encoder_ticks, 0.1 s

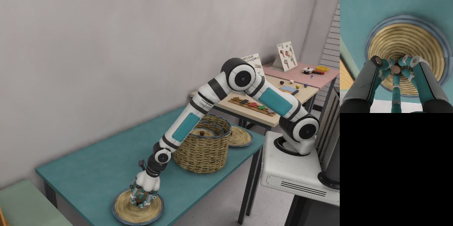R joints -28 49 98 2 13 -146, 617 296 795, 30 16 -94, -95 16 -27, 27, tips 0 -20 147, 21 -7 147, 12 17 146, -14 19 146, -21 -7 147. Torso joints 684. Base. Camera 251 1093 1621, 28 -86 -43, -94 -34 7
1732,2607,3166,2066,2191,391,27,0,-20,147,21,-7,147,12,17,146,-14,19,146,-21,-7,147,684,0,0,2048

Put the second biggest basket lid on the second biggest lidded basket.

1732,2608,3166,2066,2189,391,22,0,-21,147,16,-5,147,10,14,147,-11,15,146,-16,-5,147,684,0,0,2048
